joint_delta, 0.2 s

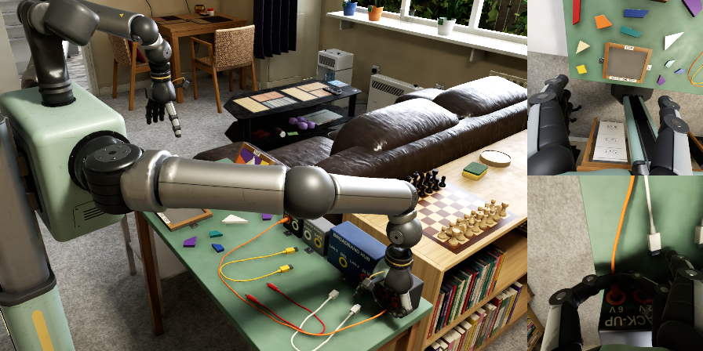R joints 95 52 -124 59 -68 19 11, 561 -541 37, -4 1 -100, 5 100 0, 0, tips 0 -11 129, 23 78 145, 0 7 131, -23 78 145. L joints 148 47 -129 128 -74 33 -108, 413 254 300, 0 0 -100, 0 -100 0, 126, tips 0 76 145, 23 -74 147, 0 -74 147, -23 -74 147. Torso joints 687. Base. Camera -177 -974 857, 55 68 -49, 78 -63 0

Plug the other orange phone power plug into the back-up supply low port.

R501496501496503501498500t500509494i500500500m500485490r500500500 B500500500
